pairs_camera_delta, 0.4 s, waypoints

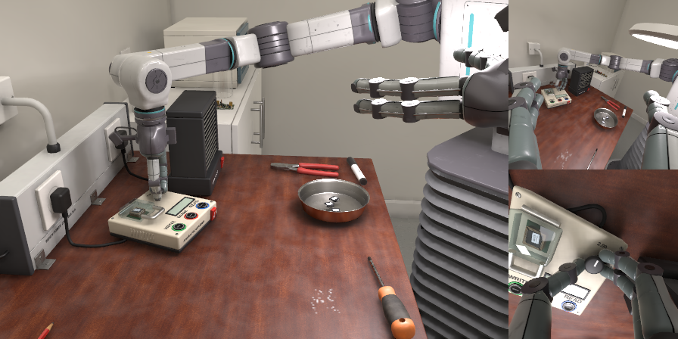R -201 41 981, 1 91 42, -12 -42 90, 16, tips 0 -18 145, 12 15 146, -12 15 147. L 181 -104 519, -47 -30 83, 86 -38 35, 126, tips 0 75 145, 12 -74 147, -12 -74 147. Camera 508, -1 -91 -42

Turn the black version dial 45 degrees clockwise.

R: position x=+0 y=+6 z=+3 rotation rx=+0.0 ry=+7.7 rz=+3.5 grip=-16 thumb thumb_x=+0 thumb_y=+26 thumb_z=-13 index index_x=+0 index_y=-19 index_z=-8 middle middle_x=+0 middle_y=-22 middle_z=-10 | L: position x=+0 y=+0 z=+0
